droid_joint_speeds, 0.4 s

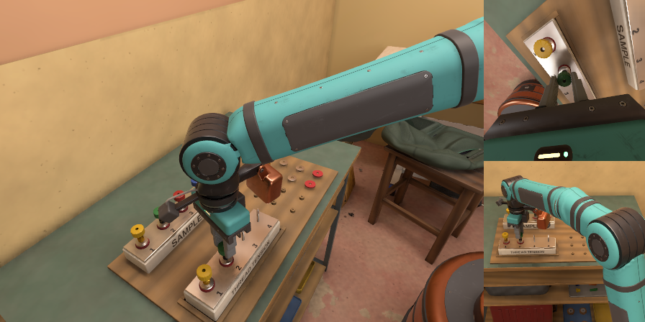R joints -16 19 90 0 71 140, 802 211 822, 0 0 -100, 83 -56 0, 25. Camera 646 530 1279, 27 -76 -59, -95 -30 -4

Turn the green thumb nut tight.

[0.00, 0.00, 0.00, 0.00, 0.00, 0.16, 1.00]
